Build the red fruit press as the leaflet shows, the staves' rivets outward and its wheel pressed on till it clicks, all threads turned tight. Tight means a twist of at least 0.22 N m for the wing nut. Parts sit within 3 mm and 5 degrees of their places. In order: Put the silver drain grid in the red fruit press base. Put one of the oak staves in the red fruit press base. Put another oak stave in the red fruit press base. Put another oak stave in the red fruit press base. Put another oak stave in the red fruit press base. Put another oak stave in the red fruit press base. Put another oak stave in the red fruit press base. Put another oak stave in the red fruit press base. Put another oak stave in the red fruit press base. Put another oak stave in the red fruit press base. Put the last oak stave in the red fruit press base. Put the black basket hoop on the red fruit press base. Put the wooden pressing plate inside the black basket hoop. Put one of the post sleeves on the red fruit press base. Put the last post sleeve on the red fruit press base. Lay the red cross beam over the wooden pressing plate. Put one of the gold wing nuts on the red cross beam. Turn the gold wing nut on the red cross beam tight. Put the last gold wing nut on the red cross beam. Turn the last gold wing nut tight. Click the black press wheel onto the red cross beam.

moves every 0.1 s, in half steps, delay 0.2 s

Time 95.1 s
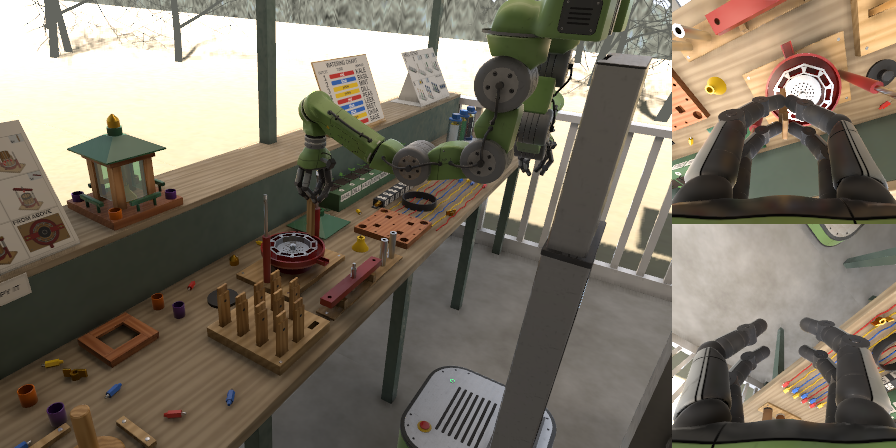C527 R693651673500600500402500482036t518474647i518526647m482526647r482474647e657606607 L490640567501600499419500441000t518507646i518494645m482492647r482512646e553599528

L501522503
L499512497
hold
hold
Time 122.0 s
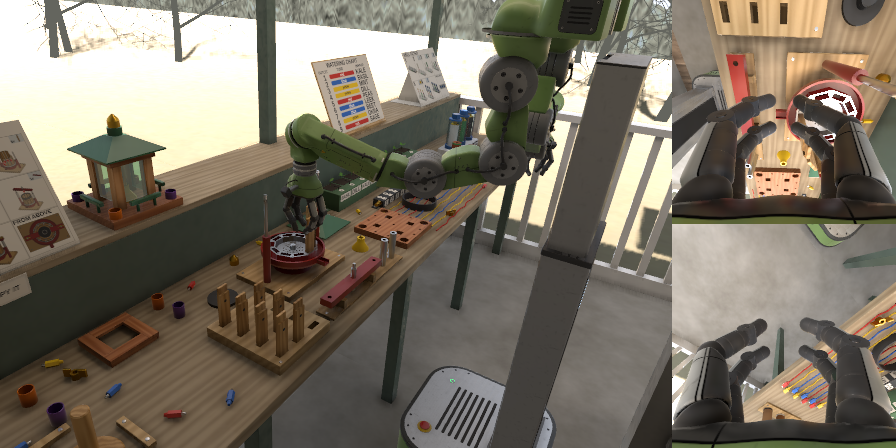C527 R693651672500600500402500482036t518474647i518526647m482526647r482474647e656605606 L486648526502600500416501555018t518517647i518483647m482483647r482517647e559601511

L504516385
L504514386
L505514387499500502500
L505514392
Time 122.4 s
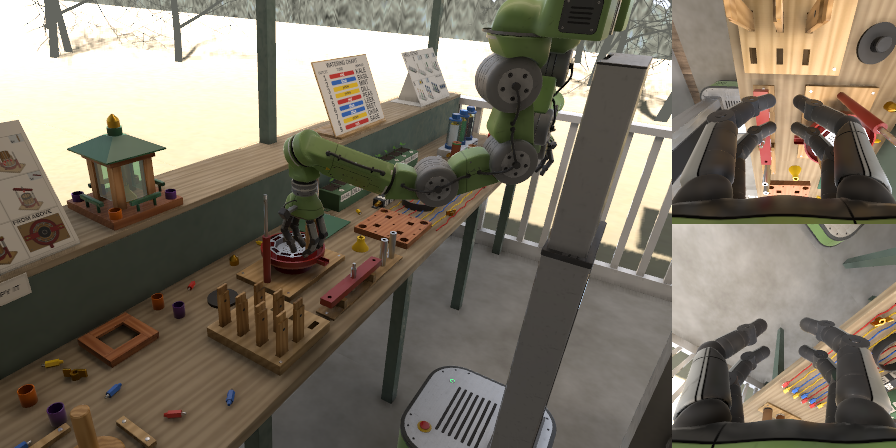C527 R693651672500600500402500482036t518474647i518526647m482526647r482474647e656605606 L486651505501600500416501555018t518517647i518483647m482483647r482517647e561603506

L506514399
L504518420
L504524446
L502528471
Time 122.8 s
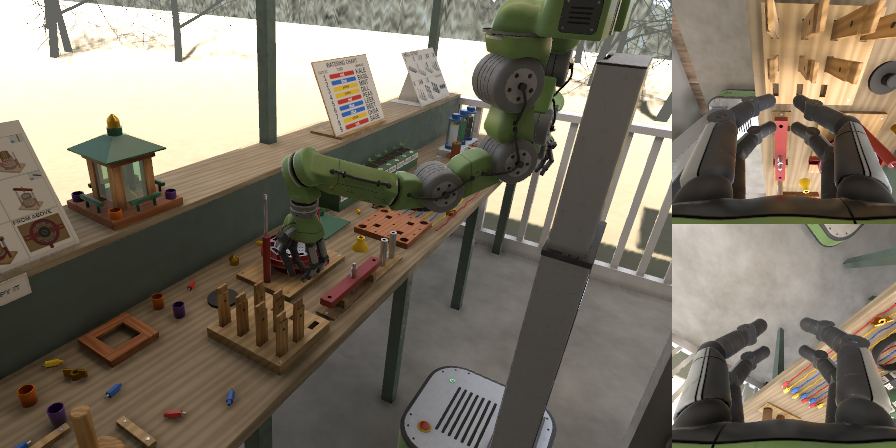C527 R692651672500600500402500482036t518474647i518526647m482526647r482474647e656605606 L487654483500600501416500555018t518517647i518483647m482483647r482517647e561603499

L501530489
L501518498
L500504500499500502500
hold
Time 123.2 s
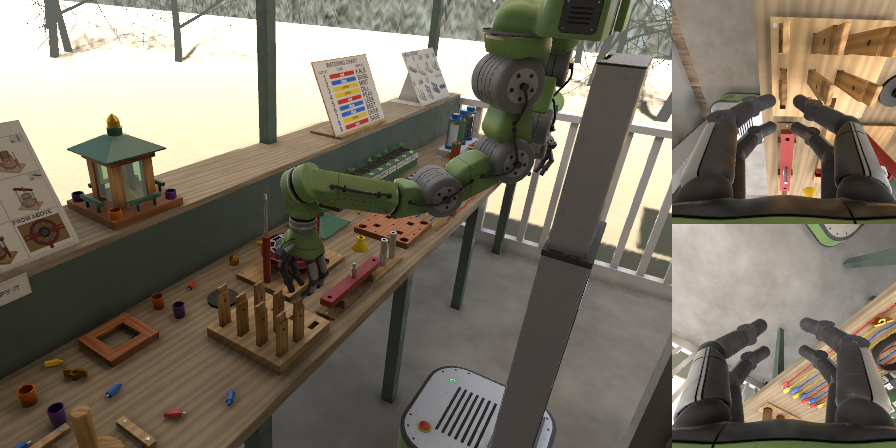C527 R692651672500600500402500482036t518474647i518526647m482526647r482474647e656605606 L487660478501600500416500555018t518517647i518483647m482483647r482517647e561605497

L503500499
L503502499
L503514499
L503526499
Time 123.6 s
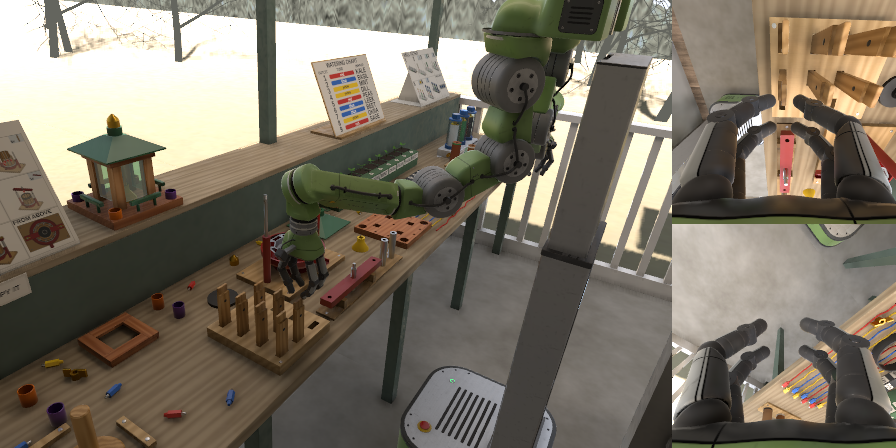C527 R692651672500600500402500482036t518474647i518526647m482526647r482474647e656605606 L487660478500600500416500555018t518517647i518483647m482483647r482517647e561605497

L503530499
L503526499t500497500i500503500m500503500r500497500
L503514499t500495500i500505500m500505500r500495500
Lt500495500i500505500m500505500r500495500
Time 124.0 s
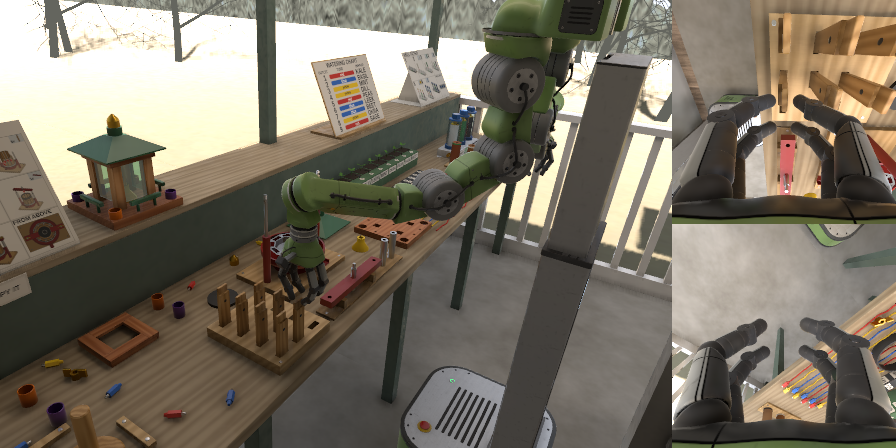C527 R692651672500600500402500482036t518474647i518526647m482526647r482474647e656605606 L488665478500600500416500555018t518517647i518483647m482483647r482517647e562607497

Lt500495500i500505500m500505500r500495500
Lt500495500i500505500m500505500r500495500
Lt500495500i500505500m500505500r500495500
L501500498t500500499i500501500m500506500r500495500
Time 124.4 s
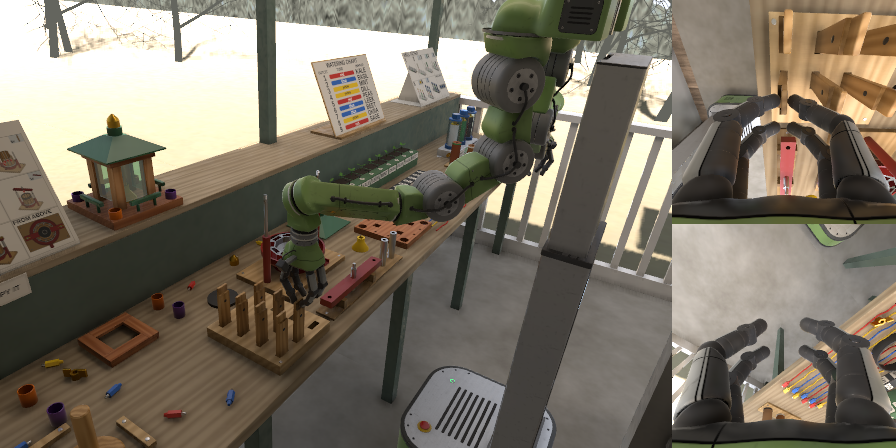C527 R692651672500600500402500482036t518474647i518526647m482526647r482474647e656605606 L488667478500600500416500555006t518511647i518489647m482489647r482511647e562608497

Lt500497499i500504498m500503499r500498499
Lt500494497i500509496m500506496r500494496
Lt500490496i500513494m500511494r500489494
L500496500t500490495i500514493m500511494r500488494
L500482500t500490496i500514494
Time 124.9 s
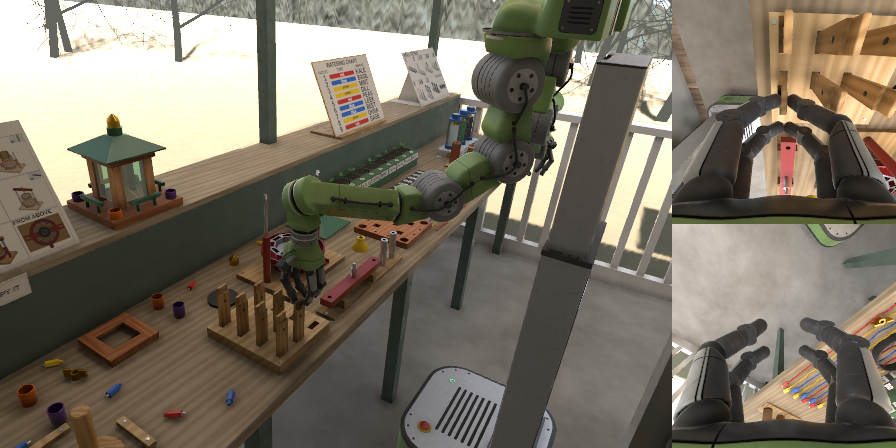C527 R692651672500600500402500482036t518474647i518526647m482526647r482474647e656605606 L488667478500600500416500555003t518509647i518490647m482494646r482506646e562608497

L502464501
L501442503t500491496
L500426509500496500500
L495426527500484500500
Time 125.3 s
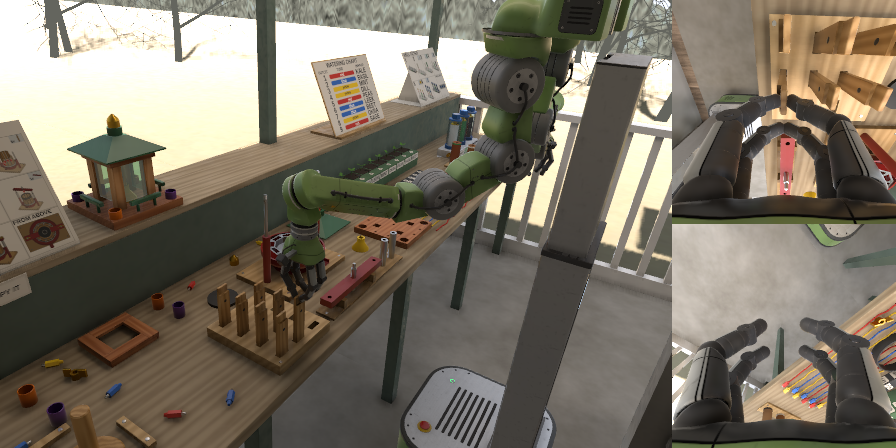C527 R692651672500600500402500482036t518474647i518526647m482526647r482474647e656605606 L488662478500600500416500555002t518508647i518490647m482495645r482506645e562607497

L489436551500472500500
L485448576501462498500
L481454592501452498500
L478456601501448498500
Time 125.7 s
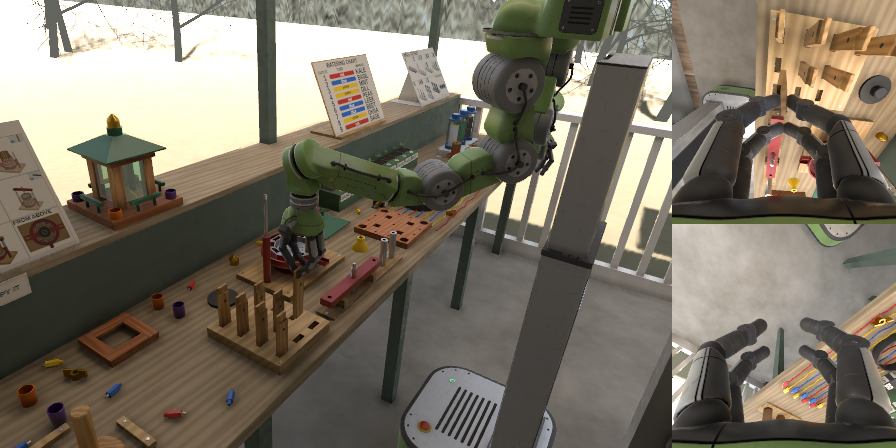C527 R693651672500600500402500482036t518474647i518526647m482526647r482474647e656605606 L486647486499600499409499543002t518508646i518490647m482495645r482506645e561602499

L479456604500446500500
L480458602500446500500e472476532
Re501508503 L481458601502446501500e472464535
Re501512503 L481456601502446501500e471454537
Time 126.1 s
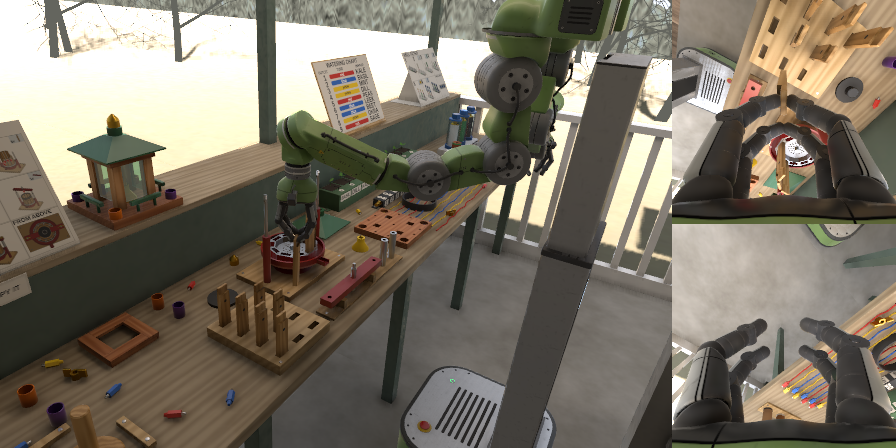C527 R692651672500600500402500482036t518474647i518526647m482526647r482474647e656605606 L482638507500600499400500506002t518508646i518490647m482495645r482506645e556599505

L481456601503446499500
L480454602502446501500
L480458602502446501500
L484456603502446501500
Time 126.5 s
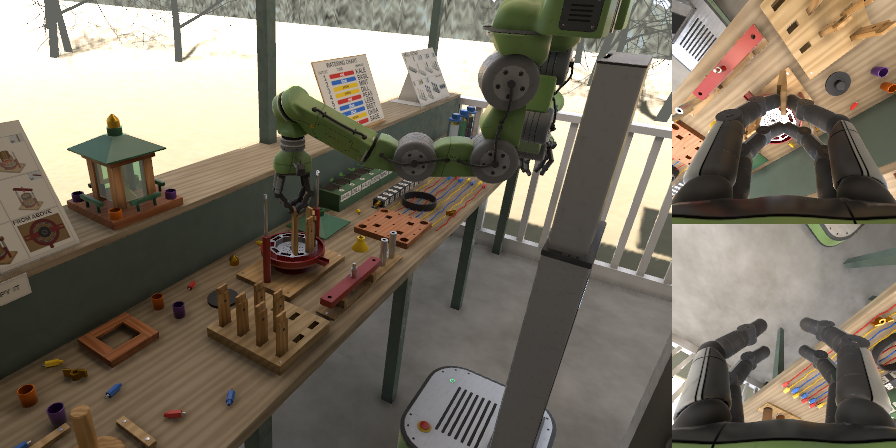C527 R693651672500600500402500482036t518474647i518526647m482526647r482474647e657606607 L477629529500600499406500467002t518508646i518490647m482495645r482506645e550591513

L489454603502446501500
L496456602502448501500
L502456603502448501500
L509458602502446501500
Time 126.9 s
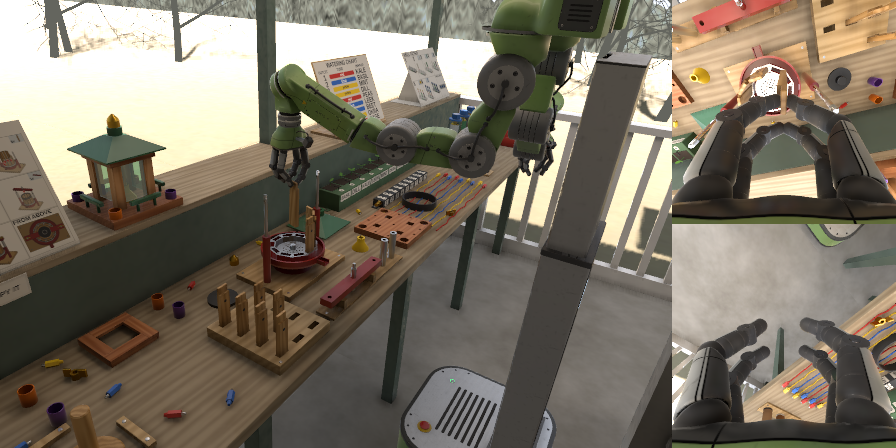C527 R692651672500600500402500482036t518474647i518526647m482526647r482474647e657606607 L474621551500600499426500433002t518508646i518490647m482495645r482506645e542585523

L511464599502448501500
L512486588502454501500
L511512574502462501500
L509544552502472501500
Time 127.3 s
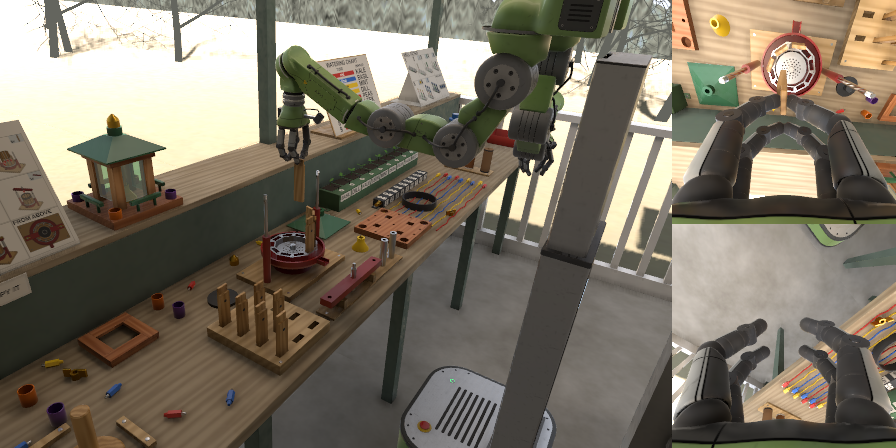C527 R693651672500600500402500482036t518474647i518526647m482526647r482474647e657606607 L475613573500600499455499411002t518508646i518490647m482495645r482506645e537578535

L505568534502482501500
L503574515502490501500
L502566501
L501556494
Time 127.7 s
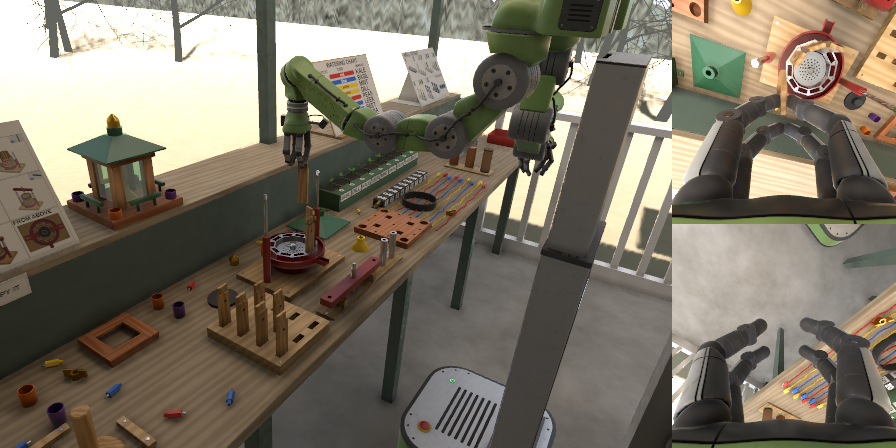C527 R693651672500600500402500482036t518474647i518526647m482526647r482474647e657606607 L476625584501600499473499404002t518508646i518490647m482495645r482506645e536587543

L501552494
L502550496
L502548496
L502542496
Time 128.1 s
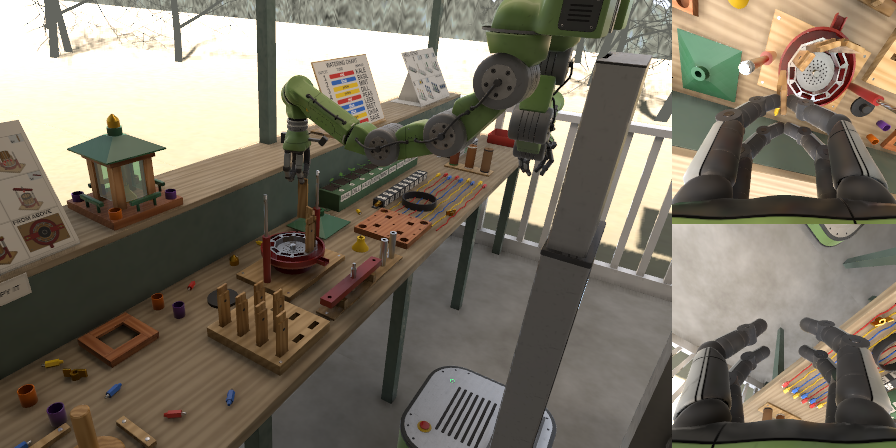C527 R693651672500600500402500482036t518474647i518526647m482526647r482474647e657606607 L476635584500600499473500404002t518508646i518490647m482495645r482506645e537593542

L500532496
L499518497
hold
hold
